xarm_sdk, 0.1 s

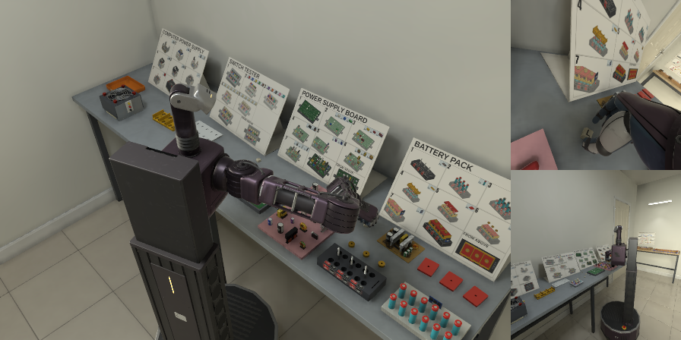R 333 -491 25, 20 1 -98, 14 -99 2, 15, tips 12 20 105, 13 59 105, 6 37 63, -8 34 55, -18 33 50. Base. Camera -821 -716 1210, 67 38 -64, 45 -89 -6
arm.set_servo_cartesian([332.8, -491.4, 24.8, 178.8, -11.4, 8.2])
arm.set_gripper_position(162)
arm.move_thumb(12.2, 20.0, 104.8)
arm.move_index(12.6, 59.2, 105.3)
arm.move_middle(5.7, 36.8, 62.6)
arm.move_ring(-8.4, 34.0, 55.3)
arm.move_little(-17.7, 32.9, 50.2)
base.move(0.0, 0.0, 0.0)

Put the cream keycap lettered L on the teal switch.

arm.set_servo_cartesian([333.1, -490.9, 15.3, 179.0, -11.3, 8.1])
arm.set_gripper_position(160)
arm.move_thumb(12.1, 20.1, 104.3)
arm.move_index(12.5, 58.8, 105.2)
arm.move_middle(5.7, 36.7, 62.7)
arm.move_little(-17.4, 33.0, 50.3)
base.move(0.0, -0.2, 0.0)
